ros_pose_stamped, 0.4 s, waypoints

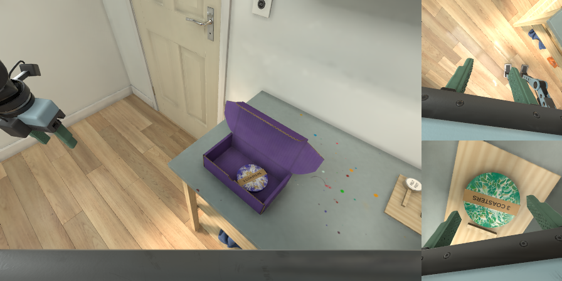R 263 -749 56, 3 -12 -99, -99 16 -5, 110. L 432 358 247, 13 0 -99, -16 -99 -2, 60. Base. Head 0 50. Camera 120 0 615, 65 0 -76, 0 -100 0
right_pose: {position: {x: 0.2632, y: -0.7486, z: 0.0559}, orientation: {x: 0.646, y: -0.761, z: 0.055, w: 0.025}}
right_gripper: {position: 0.1100}
left_pose: {position: {x: 0.4317, y: 0.3578, z: 0.2465}, orientation: {x: -0.995, y: 0.082, z: -0.063, w: 0.006}}
left_gripper: {position: 0.0596}
base: {forward: 0.0000, left: 0.0000, turn_left: 0.000}
head: {pan: 0.001, tilt: 0.870}

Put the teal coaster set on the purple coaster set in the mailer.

right_pose: {position: {x: 0.2645, y: -0.7530, z: 0.0249}, orientation: {x: 0.647, y: -0.760, z: 0.058, w: 0.023}}
left_pose: {position: {x: 0.4318, y: 0.3579, z: 0.2465}, orientation: {x: -0.995, y: 0.082, z: -0.063, w: 0.006}}
base: {forward: 0.0000, left: -0.0001, turn_left: 0.000}
